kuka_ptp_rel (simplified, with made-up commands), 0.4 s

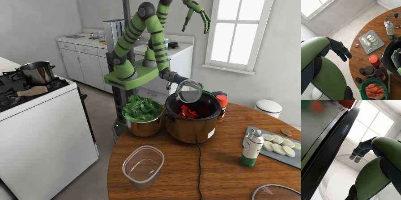R joints -28 42 -32 130 19 -76 -93, 674 -329 1007, 61 -79 -2, 79 61 -1, 117, tips 16 -26 142, 23 107 144, 6 106 144. L joints -48 30 -2 73 -42 68 53, 579 -97 1277, 0 0 -100, -100 0 0, 118, tips 15 27 141, 23 -110 144, 6 -110 144. Torso joints 454. Camera 977 -1070 1430, -52 68 -52, 81 59 -4

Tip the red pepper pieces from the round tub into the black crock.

R: PTP_REL {A1 -0.58, A2 0.99, A3 -0.47, A4 0.25, A5 0.24, A6 -2.63, A7 -0.97}
R: GRIP(102.1)
R: SET_thumb({thumb_x -1.3, thumb_y 0.1, thumb_z 0.1})
